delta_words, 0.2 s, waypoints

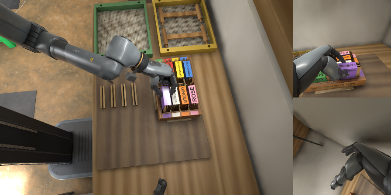R 68 386 -83, 68 -1 74, 71 26 -65, 96, tips 17 -13 122, 29 106 124, 6 107 125, -18 107 121. L 67 597 235, 22 86 -46, -95 7 -32, 11, tips 16 -27 123, 25 -64 125, 6 -45 63, -14 -43 56. Camera 722, 0 94 34, 100 0 0

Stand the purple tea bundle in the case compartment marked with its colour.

R right 0 L left 3 down 19 away 5 tipnear 4 tipright 2 close 11t502491498i499508498m500500500r500500500
